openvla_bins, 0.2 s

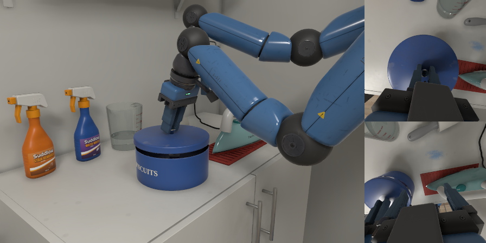R 40 -87 938, 1 96 26, 65 -20 73, 94. L -32 12 792, -26 85 46, 65 -20 73, 20. Camera 1217, -1 -96 -26

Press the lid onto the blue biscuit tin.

128 128 128 128 128 128 255 129 129 129 128 128 128 31
